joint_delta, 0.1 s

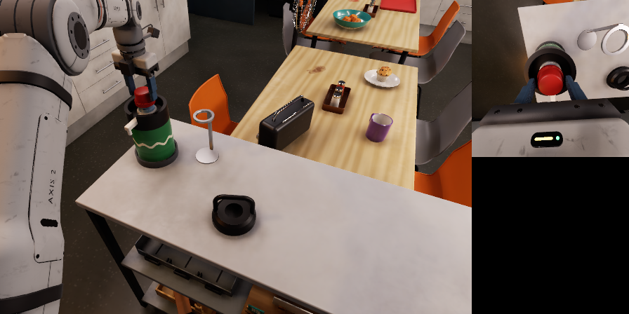R joints -15 51 58 0 71 26, 730 184 239, -1 0 -100, -19 -98 0, 62. Torso joints 606. Camera 64 -239 705, 70 16 -70, 22 -97 0

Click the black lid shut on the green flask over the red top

R501488491500521504496
